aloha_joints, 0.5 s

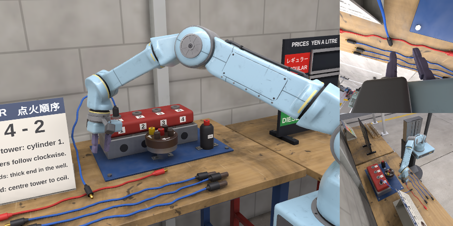R joints 58 60 14 58 -18 69 -3, 516 -515 125, 21 8 -98, -90 -38 -22, 32. Torso joints 540. Base. Camera 615 355 489, -36 -89 -29, -92 38 -4
[1.007, 1.043, 0.236, 1.012, -0.322, 1.207, -0.061, 0.45, 0.540, 0.000, 0.000, 0.000]

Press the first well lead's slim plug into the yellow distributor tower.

[0.910, 1.258, 0.235, 0.732, -0.308, 1.573, -0.004, 0.45, 0.540, 0.000, 0.000, 0.000]
